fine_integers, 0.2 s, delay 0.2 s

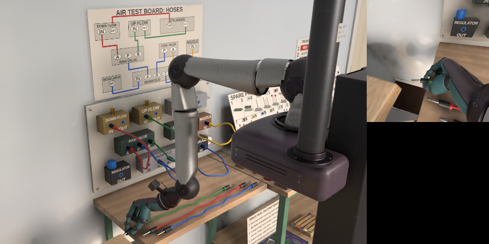R 461 258 863, 2 61 -79, 100 -3 0, 1, tips 14 35 124, 19 58 126, 6 44 69, -10 40 61, -21 39 55. Base. Camera -405 790 1604, 71 -61 -35, -66 -75 0
46108,25844,86268,-18706,-18155,-6428,145,1378,3459,12421,1911,5802,12568,625,4406,6932,-976,4006,6118,-2063,3938,5485,0,0,0

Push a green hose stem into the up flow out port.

46114,25848,86276,-18703,-18156,-6432,42,1807,5353,11723,1957,3998,11806,625,4405,6498,-972,4094,5729,-2104,4027,5223,19,1,4
